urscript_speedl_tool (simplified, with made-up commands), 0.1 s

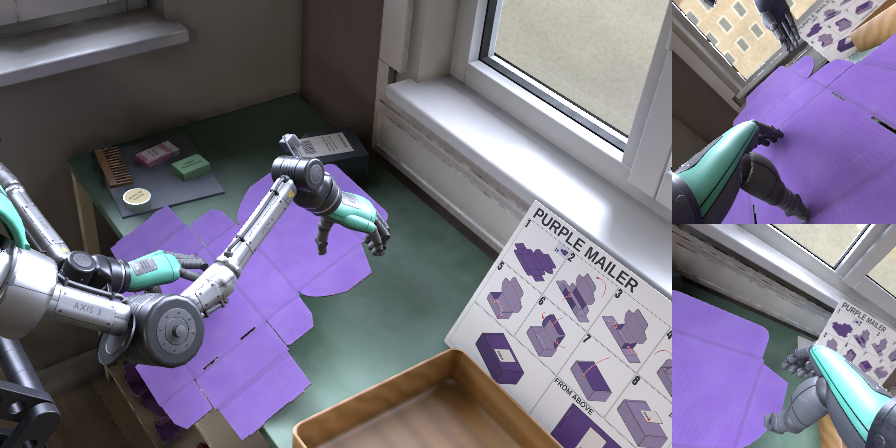R 64 962 1157, -5 99 11, 95 1 33, 70, tips 15 4 125, 21 89 126, 4 89 125, -12 90 122, -27 91 108. L -219 1116 1168, 39 88 25, -78 47 -42, 96, tips 15 13 123, 21 -106 124, 4 -106 125, -13 -107 122, -28 -104 102. Base. Camera 1141, 3 62 78, 100 -5 0

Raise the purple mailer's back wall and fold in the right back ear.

right: speedl(in_tool([0.000, 0.000, 0.000, 0.00, 0.00, 0.00]), a=5)
right: rq_move(70)
right: set_thumb([0.000, 0.000, 0.000])
right: set_index([0.000, 0.000, 0.000])
right: set_middle([0.000, 0.000, 0.000])
right: set_ring([0.000, 0.000, 0.000])
right: set_little([0.000, 0.000, 0.000])
left: speedl(in_tool([0.000, 0.000, 0.000, 0.00, 0.00, 0.00]), a=5)
left: rq_move(0)
left: set_thumb([0.000, 0.000, 0.000])
left: set_index([0.000, 0.000, 0.000])
left: set_middle([0.000, 0.000, 0.000])
left: set_ring([0.000, 0.000, 0.000])
left: set_little([0.000, 0.000, 0.000])
set_base([0.000, 0.000, 0.00])
